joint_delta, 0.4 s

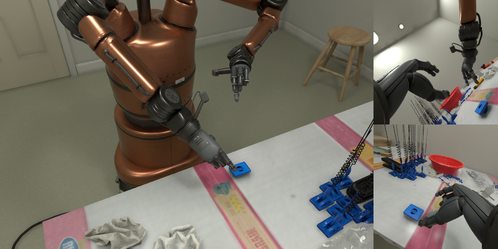R joints 15 69 23 74 23 2 -31, 674 -32 87, 5 60 -80, 100 -3 5, 48, tips 13 -2 105, 13 81 106, 5 37 62, -8 34 55. L joints 65 82 56 121 -62 -38 -54, 532 83 167, 77 -44 -46, -35 31 -88, 50, tips 12 -8 104, 20 -70 105, 5 -71 105, -8 -34 55. Torso joints 72. Camera 1110 -352 678, -67 32 -67, 43 90 0

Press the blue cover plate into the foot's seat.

R490443473525511528521499i500500500m500500499r500500500 L500500500500501500499501t500500500i500500500m500500500r500500499
